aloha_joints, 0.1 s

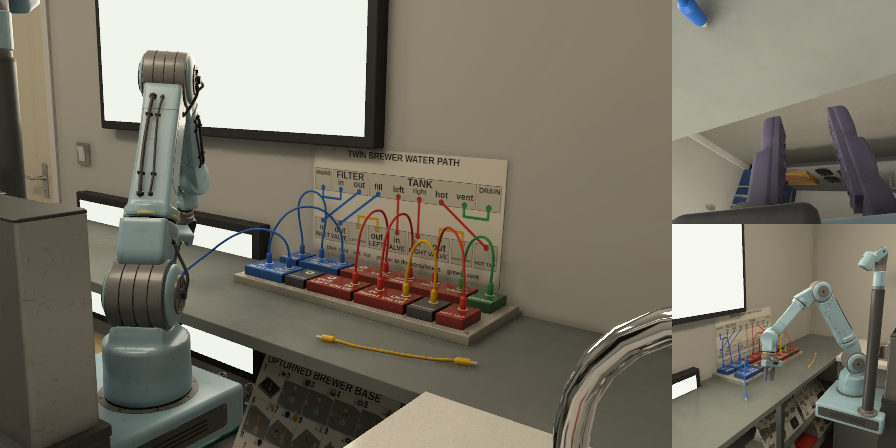R joints -35 24 6 115 14 41 33, 386 338 103, -7 31 -95, -41 -87 -26, 27. Torso joints 535. Base. Camera -575 -856 474, 79 58 -19, 59 -81 2
[-0.607, 0.410, 0.102, 2.013, 0.253, 0.711, 0.582, 0.38, 0.535, 0.000, 0.000, 0.000]

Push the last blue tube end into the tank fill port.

[-0.631, 0.458, 0.090, 1.971, 0.268, 0.684, 0.627, 0.38, 0.535, 0.000, 0.000, 0.000]
